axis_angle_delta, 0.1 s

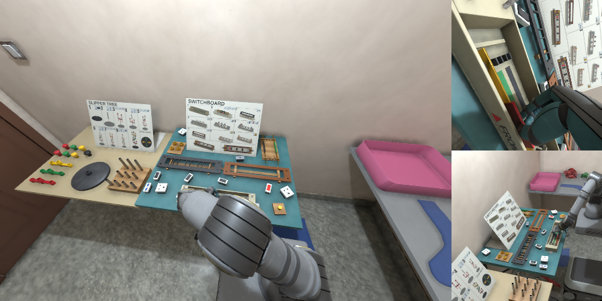R 295 257 23, -11 -43 -90, 99 0 -12, 8, tips 12 29 104, 17 50 105, 3 50 105. Base. Head 8 48. Camera 19 171 688, 66 9 -74, 14 -99 0

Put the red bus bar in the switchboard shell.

position: -0.2 0.0 2.1; rotation: 0.00 -0.84 0.54 0.8; gripper: 1.4; thumb: 0.1 -0.5 0.1; index: 0.0 0.0 0.0; middle: 0.0 0.1 0.0
base: 0.0 0.0 0.0
